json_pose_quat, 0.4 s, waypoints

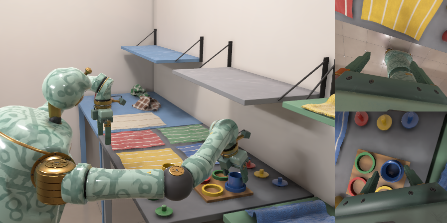R 773 -160 842, 40 21 -89, 42 -91 -3, 69. L 399 210 913, 0 0 -100, 0 -100 0, 110. Base. Camera 66 -1205 1408, 38 89 -26, 92 -39 1
{"right": {"position": [0.773, -0.160, 0.842], "rotation": [0.062, -0.951, -0.205, -0.225], "gripper": 0.069}, "left": {"position": [0.399, 0.210, 0.913], "rotation": [0.000, 1.000, 0.000, -0.001], "gripper": 0.110}, "base": [0.000, 0.000, 0.000]}

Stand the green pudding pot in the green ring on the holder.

{"right": {"position": [0.730, -0.157, 0.870]}}
